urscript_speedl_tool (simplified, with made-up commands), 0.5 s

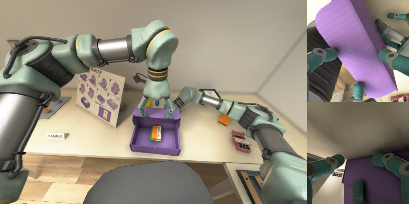R 24 478 387, -72 65 -25, 14 -22 -97, 49, tips 0 -32 147, 29 16 147, -28 16 146. L 12 292 287, 0 100 1, 10 -1 100, 73, tips 0 45 147, 39 -22 147, -39 -22 146. Base. Head -7 40. Camera 515, 0 65 76, 100 0 0

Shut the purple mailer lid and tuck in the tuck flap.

right: speedl(in_tool([-0.001, 0.002, 0.000, 0.00, 0.00, 0.00]), a=5)
right: rq_move(166)
right: set_thumb([0.000, 0.000, 0.000])
right: set_index([-0.002, 0.000, 0.000])
right: set_middle([0.000, 0.000, 0.000])
left: speedl(in_tool([-0.001, -0.080, 0.075, -0.24, -0.02, 0.01]), a=5)
left: rq_move(122)
left: set_thumb([0.000, 0.000, 0.000])
left: set_index([0.000, 0.000, 0.000])
left: set_middle([0.000, 0.000, 0.000])
set_base([0.000, 0.000, 0.000])
set_head([0.00, 0.00])
